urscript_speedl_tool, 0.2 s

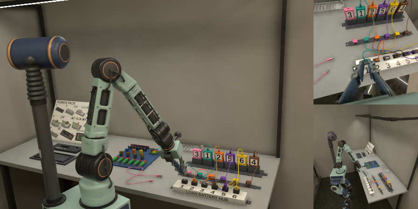R 79 689 1352, 33 87 37, 89 -16 -43, 14. Base. Camera 1644, -2 26 97, 100 6 0

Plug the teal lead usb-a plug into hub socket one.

speedl(in_tool([-0.010, -0.003, 0.029, 0.00, 0.00, 0.00]), a=5)
rq_move(255)
set_base([0.000, 0.000, 0.00])
